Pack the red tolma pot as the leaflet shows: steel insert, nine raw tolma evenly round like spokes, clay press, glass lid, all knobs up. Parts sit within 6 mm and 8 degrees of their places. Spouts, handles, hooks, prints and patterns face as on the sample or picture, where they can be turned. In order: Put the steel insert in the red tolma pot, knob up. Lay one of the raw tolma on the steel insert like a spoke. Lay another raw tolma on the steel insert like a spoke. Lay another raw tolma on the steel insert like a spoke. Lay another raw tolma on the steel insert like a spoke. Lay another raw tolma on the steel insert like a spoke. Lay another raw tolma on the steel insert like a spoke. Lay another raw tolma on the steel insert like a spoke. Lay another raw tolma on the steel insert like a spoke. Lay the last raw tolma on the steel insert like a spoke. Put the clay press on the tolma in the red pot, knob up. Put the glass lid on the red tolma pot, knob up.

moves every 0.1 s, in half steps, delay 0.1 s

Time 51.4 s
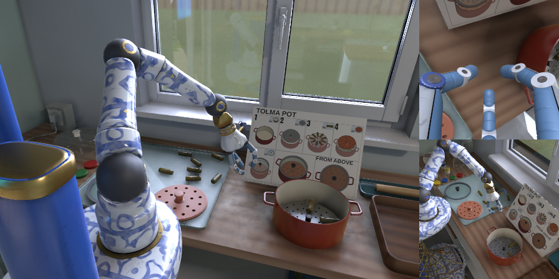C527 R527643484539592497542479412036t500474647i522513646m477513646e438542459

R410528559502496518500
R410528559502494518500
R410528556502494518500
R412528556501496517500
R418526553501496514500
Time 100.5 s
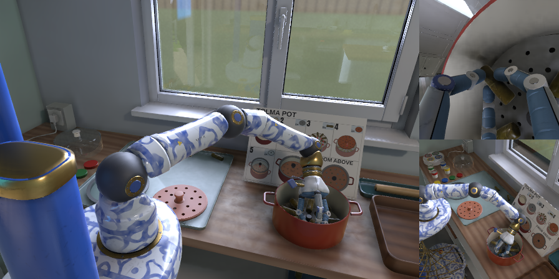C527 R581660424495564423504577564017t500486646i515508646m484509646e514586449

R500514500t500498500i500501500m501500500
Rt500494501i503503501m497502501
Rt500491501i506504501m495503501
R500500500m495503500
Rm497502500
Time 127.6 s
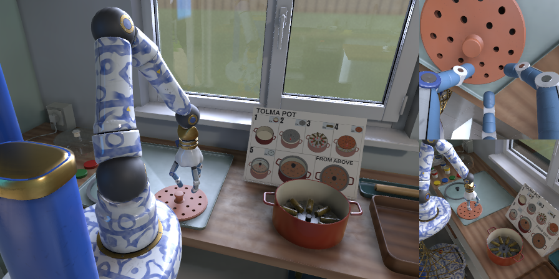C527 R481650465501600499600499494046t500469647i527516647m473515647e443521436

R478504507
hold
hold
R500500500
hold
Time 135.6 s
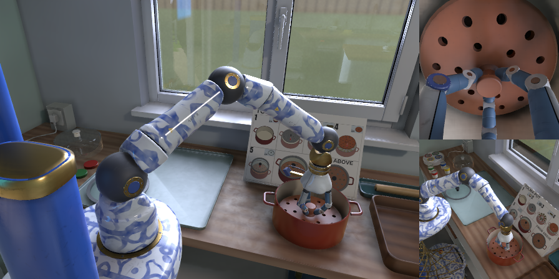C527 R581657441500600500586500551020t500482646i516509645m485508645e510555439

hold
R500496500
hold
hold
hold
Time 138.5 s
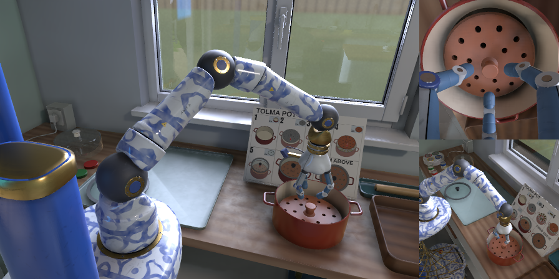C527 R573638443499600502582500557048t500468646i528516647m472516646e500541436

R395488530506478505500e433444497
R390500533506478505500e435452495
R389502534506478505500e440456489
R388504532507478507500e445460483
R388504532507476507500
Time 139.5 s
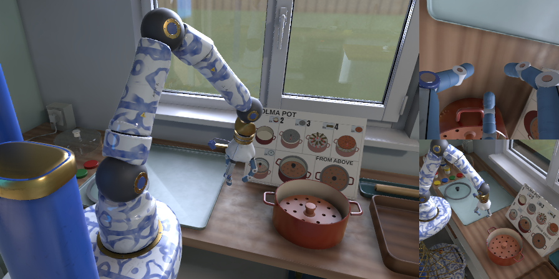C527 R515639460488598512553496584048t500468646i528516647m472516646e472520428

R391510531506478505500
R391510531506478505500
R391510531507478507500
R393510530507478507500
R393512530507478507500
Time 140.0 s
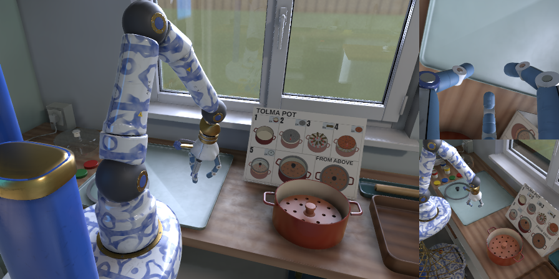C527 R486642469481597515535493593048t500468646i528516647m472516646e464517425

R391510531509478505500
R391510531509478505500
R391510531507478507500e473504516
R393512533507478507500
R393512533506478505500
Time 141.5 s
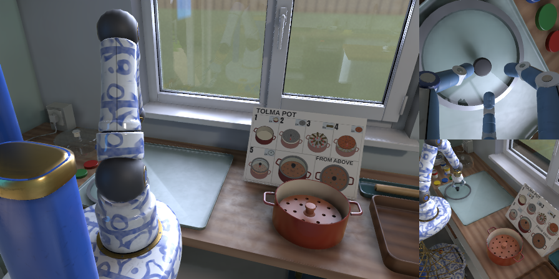C527 R417650489464592516494480598048t500468646i528516647m472516646e447522438

hold
hold
hold
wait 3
R499512501
R496526502
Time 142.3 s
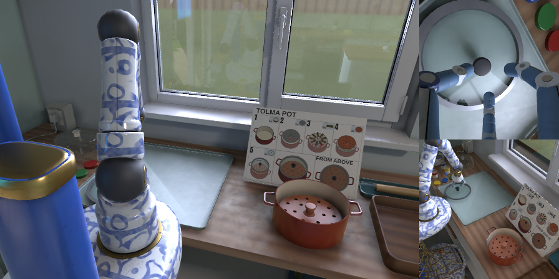C527 R417650489464592516494480598048t500468646i528516647m472516646e447523439

R493540502
R492546500
R493544502
R495534503
R496526502e506520524
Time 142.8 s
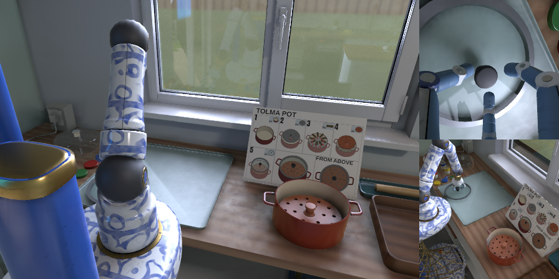C527 R415661490464592516494481598048t500468646i528516647m472516646e451530448

R496520502e504516517
R497512500e505510510
Re503502503
hold
Rt500502500i497499500m502499500
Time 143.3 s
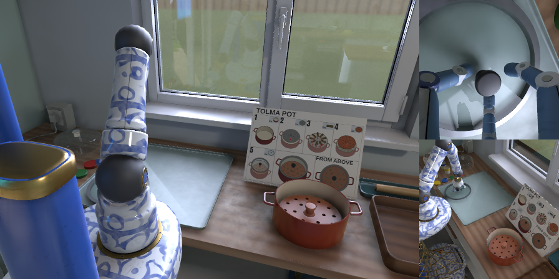C527 R414664490464592516494480598048t500468646i528516647m472516646e452532451

Rt500508500i493496500m507496500
Rt500511500i489494500m510494500
Rt500511500i489494500m510494500
Rt500503500i498499499m503499500
Rt500503499i495497498m505497498
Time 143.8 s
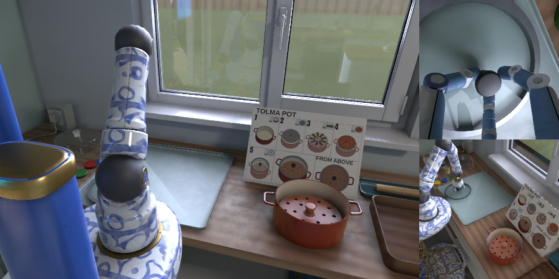C527 R414664490464592516494480598027t500478647i518511647m481511647e452532451

Rt500505497i492495495m507496496
hold
Rt500506498i494495497
Rt500506498i493495497m507497497
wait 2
R500488500
R501476499
R508452497
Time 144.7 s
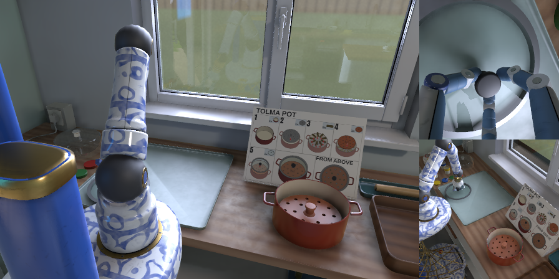C527 R414663490464592516494480598024t500480646i517510646m483510645e450530449

R519432493t500506498m507496497
R545426486500504500500t500507497i491494496m509496496
R571434481499506499500t500508497i490493495m510495496
R588440477499508499500
R591444474500508500500t500508497
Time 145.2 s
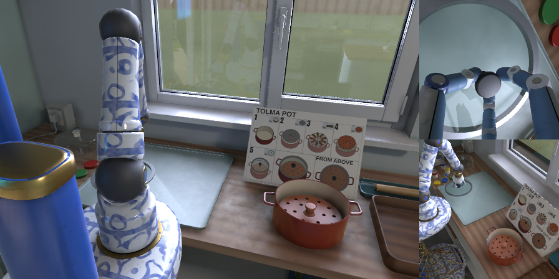C527 R425647487465592517497481598023t500480646i517510646m483510645e450519432

R593448474500510500500m510494495
R598456472499510499500
R600464472499510499500
R602472470500510500500
R605480470501510499500
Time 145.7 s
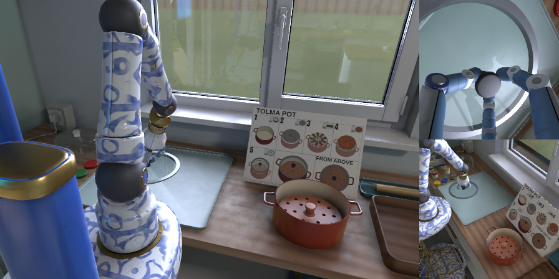C527 R450635480466592520506480598023t500480646i517510646m483510646e456513418

R606486472500510497500
R606492472499510499500
R606496472499510499500
R607500470499510499500
R607500470500510497500
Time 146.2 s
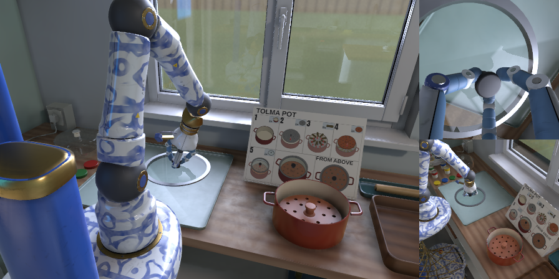C527 R478632472468592523515480597023t500480646i517510646m483510646e463514417

R605500470501510499500m511495495
R605500470500510500500
R605500470499510499500
R605500470499510499500e540520525
R603500469500510497500
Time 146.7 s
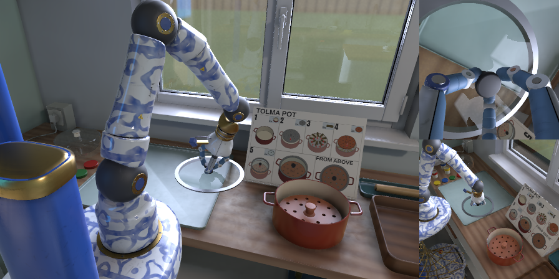C527 R505633464470592526524481595023t500480646i517510646m483510646e474518422

R605502470501510499500
R605502470501510499500
R605500470500510500500
R602500470499510499500
R603502469500510497500
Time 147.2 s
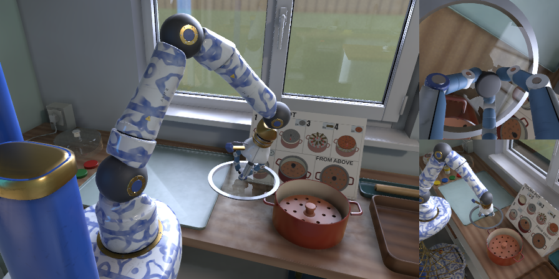C527 R533633456473592528532481593023t500481646i517510646m483510646e489526426

R603502469501510499500
R603500469501510499500
R603500472501510499500e561550501
R602500470501510499500
R602502470500510497500
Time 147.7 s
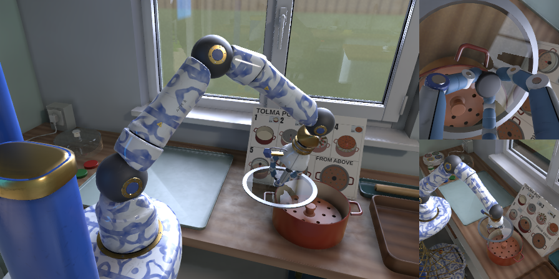C527 R560634448475592531540481590023t500480646i517510646m483510646e506539426

R596500471500508497500
R574500478
R550500486501502499500
R524498494
hold
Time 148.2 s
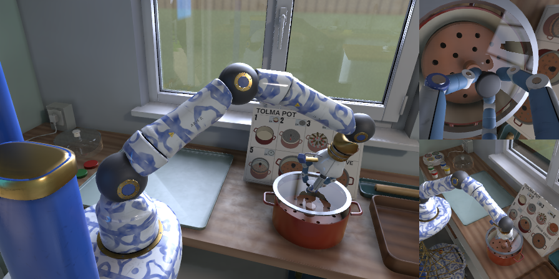C527 R580635442477592532544481588023t500481646i517510646m483510646e518550422

hold
R500498500
hold
R499502499
R500508497501502501500
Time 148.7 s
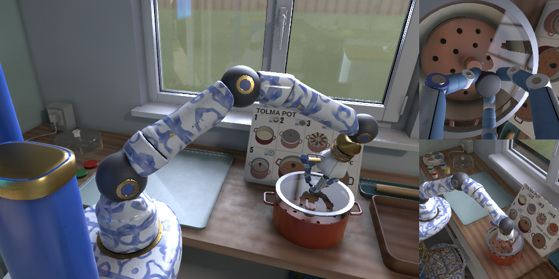C527 R580635442478592532544480588023t500481646i517510646m483510646e517550422

R500514497504500501500
R500520497506500500500
R500520497
R500516497503500500500
R499514499
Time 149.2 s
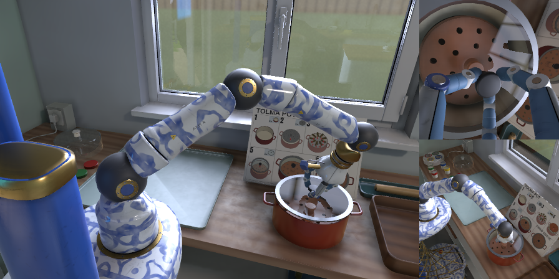C527 R580640441477591535544478587023t500481646i517510646m483510646e519552420

R500512500
R500508500
hold
hold
hold
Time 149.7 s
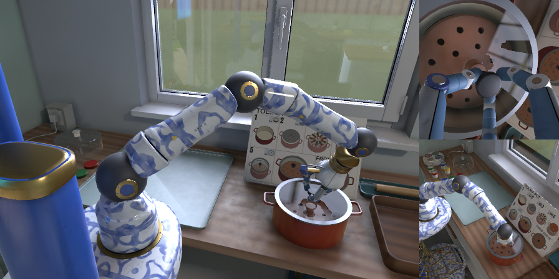C527 R580642441477591536544477587023t500481646i517510646m484510646e520553420

Rt500506498i492494496m508496496
R500498500t500502499i497498499m503498499
R500496500t500499500i501500500m499500500
R500494500t500499500i501501500m499501500
Rt500498500i502501500m499501500
R500494497t500498500m498501500
R500494497t500494500i505503500m496503500
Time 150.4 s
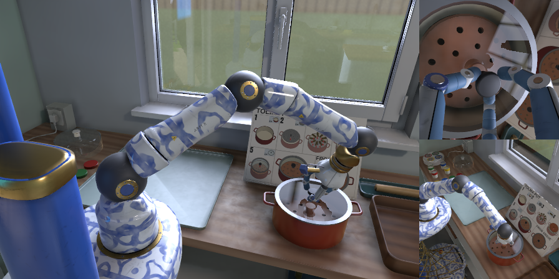C527 R580641441477591536544477587029t500478646i519511647m480512647e520553420

R501494499t500491500i508504500m492505499
R501494499m491505499
R500496497i505503500
R500498497m498501500
Rt500499501
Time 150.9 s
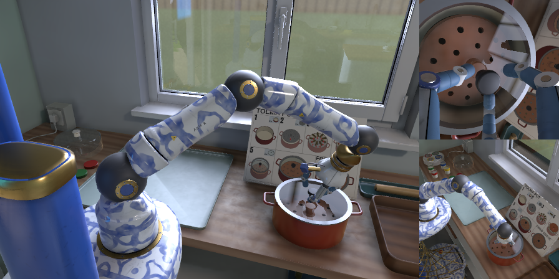C527 R580640441477591536544477587048t500469646i527516647m471517646e519552420

hold
Rm501499501
R501498499
R504486496
R505470488
R502444480
R493422475e480464490
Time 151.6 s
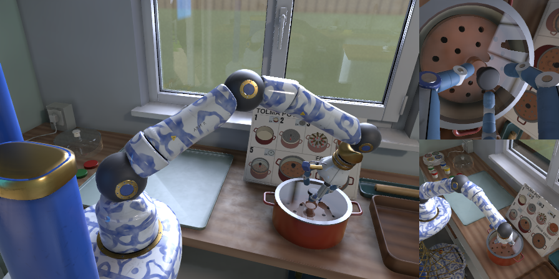C527 R581636439477591535544477587048t500468647i527516647m472516647e519550418

R465418479e460442496
R437424486e441426500
R423430490
R427436491
R443452495
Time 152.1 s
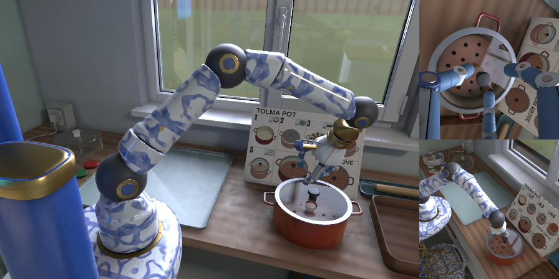C527 R568616435478591536545476586047t500468647i527516647m472516647e503532417

R463468496
R483484498
hold
hold
hold
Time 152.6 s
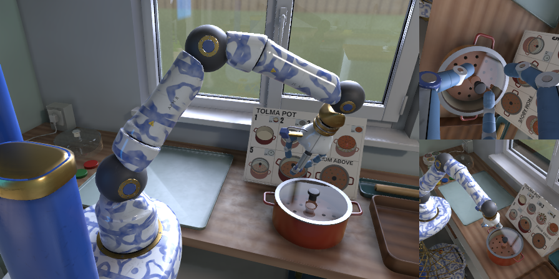C527 R562610434478591536545477587047t500468647i527516647m472516647e499528416

hold
hold
hold
hold
hold
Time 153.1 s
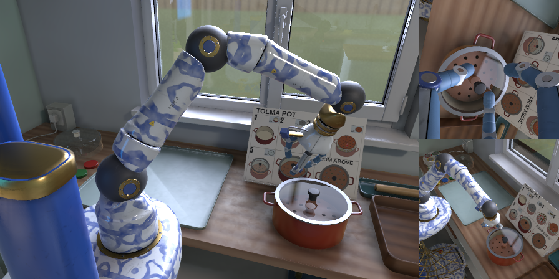C527 R562610434477591536544477587047t500468647i527516647m472516647e499528416

hold
hold
hold
hold
hold
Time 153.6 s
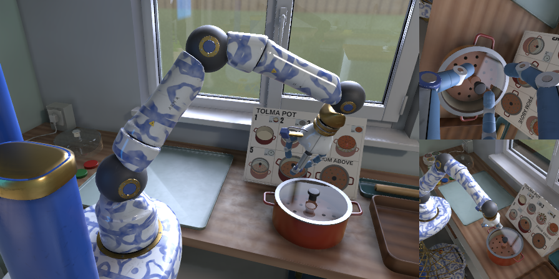C527 R562610434477591536544477587047t500468647i527516647m472516647e499528416

done
